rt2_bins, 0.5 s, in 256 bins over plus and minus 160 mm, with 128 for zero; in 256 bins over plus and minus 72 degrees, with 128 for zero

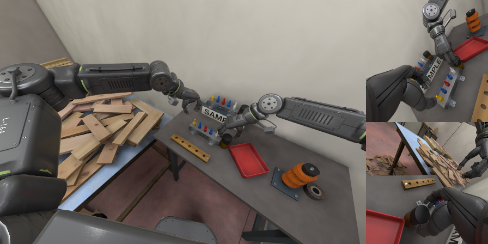R 486 -129 80, 0 -2 -100, -1 100 -2, 48, tips 13 9 104, 20 70 106, 5 70 106, -8 34 55, -18 33 50. L 519 45 173, 5 -6 -100, -56 82 -8, 27, tips 13 -19 104, 20 -59 105, 6 -59 105, -8 -34 56, -18 -33 50. Base. Camera 133 13 516, 67 12 -73, 17 -98 0

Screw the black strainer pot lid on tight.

0 128 128 121 128 128 173 103 128 128 128 128 128 128 128 128 128 128 128 128 128 128 128 128 128 128 128 128 128 168 128 128 128 128 128 128 128 128 128 128 128 128 128 128 128 128 128 128
